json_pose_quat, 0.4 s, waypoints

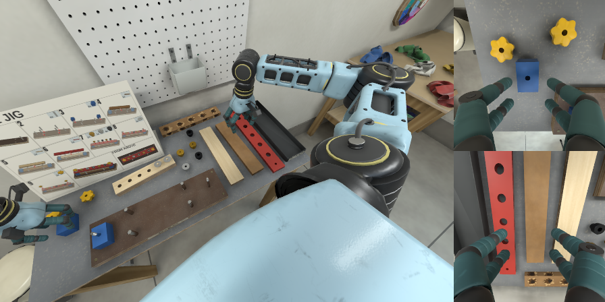R 413 -372 121, 0 0 -100, 16 99 0, 63, tips 19 -40 131, 19 40 131, -19 40 131, -19 -39 131. L 494 276 63, -1 0 -100, -22 -98 0, 50, tips 19 33 131, 19 -33 131, -19 -33 131, -19 33 131. Base. Camera 109 -47 573, 43 -37 -82, -64 -76 0
{"right": {"position": [0.413, -0.372, 0.121], "rotation": [0.002, 0.081, 0.997, 0.000], "gripper": 0.063, "thumb": [0.019, -0.040, 0.131], "index": [0.019, 0.040, 0.131], "middle": [-0.019, 0.040, 0.131], "ring": [-0.019, -0.039, 0.131]}, "left": {"position": [0.494, 0.276, 0.063], "rotation": [0.001, 0.994, -0.110, -0.003], "gripper": 0.050, "thumb": [0.019, 0.033, 0.131], "index": [0.019, -0.033, 0.131], "middle": [-0.019, -0.033, 0.131], "ring": [-0.019, 0.033, 0.131]}, "base": [0.000, 0.000, 0.000]}

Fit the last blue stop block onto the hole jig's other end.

{"right": {"position": [0.412, -0.372, 0.121], "ring": [-0.019, -0.040, 0.131]}, "left": {"position": [0.504, 0.276, 0.056], "rotation": [-0.001, 0.994, -0.106, 0.003], "index": [0.019, -0.034, 0.131], "middle": [-0.019, -0.034, 0.131]}}
